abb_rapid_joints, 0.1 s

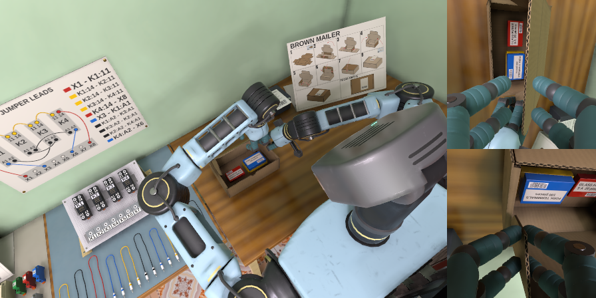R joints 71 53 -80 128 -136 72 162, 496 -110 137, 61 20 -77, -15 98 13, 0, tips 19 -6 130, 19 7 131, -19 7 131, -19 -6 131. L joints 100 15 -78 101 -97 101 84, 452 -12 268, 34 1 -94, 94 1 34, 20, tips 19 18 131, 19 -18 131, -19 -18 131, -19 18 131. Torso joints 662. Base. Camera 3 222 888, 59 -18 -79, -50 -85 -18
T_ROB_R: MoveAbsJ [71.5,52.9,-79.6,128.4,-135.6,71.9,162.4], vmax, fine, tool0;
T_ROB_R: g_MoveTo 0.0;
T_ROB_R: Set_thumb [18.8,-5.7,129.7];
T_ROB_R: Set_index [18.6,7.4,130.7];
T_ROB_R: Set_middle [-18.6,7.0,130.6];
T_ROB_R: Set_ring [-18.6,-6.4,130.5];
T_ROB_L: MoveAbsJ [100.3,15.2,-77.9,100.7,-97.5,101.5,84.1], vmax, fine, tool0;
T_ROB_L: g_MoveTo 20.2;
T_ROB_L: Set_thumb [18.7,18.4,130.5];
T_ROB_L: Set_index [18.6,-18.0,130.7];
T_ROB_L: Set_middle [-18.6,-18.1,130.8];
T_ROB_L: Set_ring [-18.6,18.5,130.7];
Set_torso [662.0];
Set_base [0.0,0.0,0.0];

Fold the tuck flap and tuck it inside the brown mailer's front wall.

T_ROB_R: MoveAbsJ [71.3,53.1,-79.7,128.6,-135.9,71.6,162.5], vmax, fine, tool0;
T_ROB_R: Set_thumb [18.8,8.4,122.7];
T_ROB_R: Set_index [18.6,-16.7,116.1];
T_ROB_R: Set_middle [-18.6,-20.8,111.7];
T_ROB_R: Set_ring [-18.6,10.8,121.5];
T_ROB_L: MoveAbsJ [100.2,15.5,-77.9,100.9,-97.7,101.3,84.2], vmax, fine, tool0;
T_ROB_L: g_MoveTo 20.6;
T_ROB_L: Set_thumb [18.7,18.6,130.5];
T_ROB_L: Set_index [18.6,-17.8,130.8];
T_ROB_L: Set_middle [-18.6,-18.4,131.0];
T_ROB_L: Set_ring [-18.6,18.6,130.6];
